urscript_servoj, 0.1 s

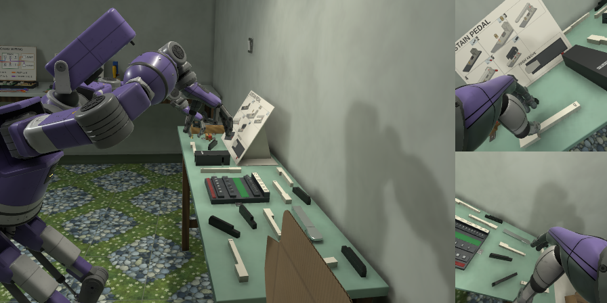R joints 140 34 -74 103 -105 98 -114, 537 -79 1124, 0 0 -100, 100 0 0, 96, tips 15 -12 123, 24 105 124, 6 106 125, -10 40 66. L joints 108 97 -83 73 105 -49 -20, 427 649 899, 0 0 -100, -99 -16 0, 25, tips 15 -28 124, 24 -67 125, 6 -67 125, -10 -41 66. Torso joints 351. Base. Camera 610 -1132 1415, -1 95 -32, 100 3 5
servoj([2.4355, 0.5923, -1.2903, 1.7975, -1.8254, 1.7139, -1.9939]) # right
rq_move(0) # right
set_thumb([0.015, -0.012, 0.123]) # right
set_index([0.024, 0.105, 0.124]) # right
set_middle([0.006, 0.106, 0.125]) # right
set_ring([-0.010, 0.040, 0.066]) # right
servoj([1.8882, 1.6963, -1.4441, 1.2820, 1.8411, -0.8564, -0.3456]) # left
rq_move(190) # left
set_thumb([0.015, -0.028, 0.124]) # left
set_index([0.024, -0.067, 0.125]) # left
set_middle([0.006, -0.067, 0.125]) # left
set_ring([-0.010, -0.041, 0.066]) # left
set_torso([0.351])
set_base([0.000, 0.000, 0.0000])

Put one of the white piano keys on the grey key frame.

set_index([0.023, 0.106, 0.124]) # right
set_ring([-0.010, 0.040, 0.067]) # right
servoj([1.8599, 1.6865, -1.4831, 1.2724, 1.8755, -0.7930, -0.3690]) # left
rq_move(183) # left
set_thumb([0.015, -0.026, 0.124]) # left
set_index([0.024, -0.068, 0.125]) # left
set_middle([0.006, -0.068, 0.125]) # left
